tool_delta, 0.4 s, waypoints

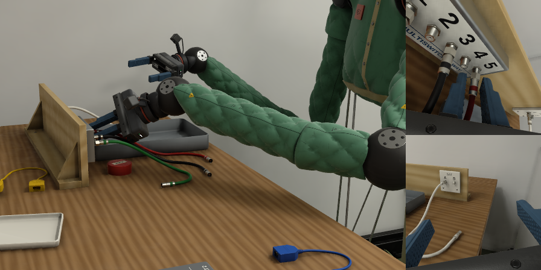R -188 317 1986, -80 7 -60, -59 -26 76, 110. L -250 372 1439, -90 42 8, -27 -71 65, 19. Camera 452, 0 25 97, 100 0 0

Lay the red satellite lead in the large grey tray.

R500500500 L496501498551501568498
